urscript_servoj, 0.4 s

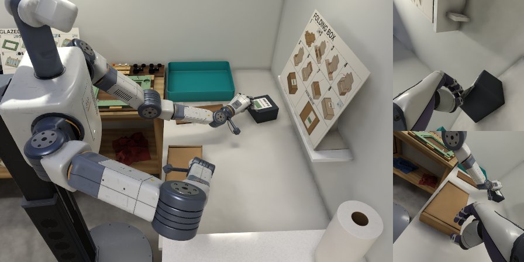R joints 93 37 -129 110 99 -19 -19, 426 -64 920, -8 2 -100, 19 98 1, 26, tips 15 26 125, 24 67 125, 7 68 125, -10 40 66, -22 39 59. L joints 38 7 -6 32 -115 -37 113, 774 393 885, 61 58 -54, -60 -11 -79, 0, tips 15 -41 124, 24 -55 126, 6 -53 125, -10 -42 57, -22 -41 51. Torso joints 796. Base. Camera 328 -779 1854, 11 72 -68, 99 -15 1
servoj([1.6297, 0.6501, -2.2457, 1.9132, 1.7288, -0.3263, -0.3373]) # right
rq_move(185) # right
set_thumb([0.015, 0.026, 0.125]) # right
set_index([0.024, 0.067, 0.125]) # right
set_middle([0.007, 0.068, 0.125]) # right
set_ring([-0.010, 0.040, 0.066]) # right
set_little([-0.022, 0.039, 0.059]) # right
servoj([0.6595, 0.1178, -0.1036, 0.5614, -2.0128, -0.6403, 1.9690]) # left
rq_move(255) # left
set_thumb([0.015, -0.041, 0.124]) # left
set_index([0.024, -0.055, 0.126]) # left
set_middle([0.006, -0.053, 0.125]) # left
set_ring([-0.010, -0.042, 0.057]) # left
set_little([-0.022, -0.041, 0.051]) # left
set_torso([0.796])
set_base([0.000, 0.000, 0.0000])

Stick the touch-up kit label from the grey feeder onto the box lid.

servoj([1.6317, 0.6514, -2.2480, 1.9167, 1.7247, -0.3243, -0.3334]) # right
rq_move(175) # right
set_thumb([0.015, 0.024, 0.125]) # right
set_index([0.024, 0.069, 0.125]) # right
set_middle([0.007, 0.070, 0.125]) # right
set_ring([-0.010, 0.041, 0.065]) # right
set_little([-0.021, 0.039, 0.059]) # right
servoj([0.5901, 0.0947, -0.0078, 0.7650, -1.9291, -0.5537, 1.7647]) # left
set_thumb([0.016, -0.051, 0.121]) # left
set_index([0.022, -0.047, 0.122]) # left
set_middle([0.006, -0.048, 0.122]) # left
set_ring([-0.011, -0.042, 0.057]) # left
set_little([-0.021, -0.041, 0.052]) # left
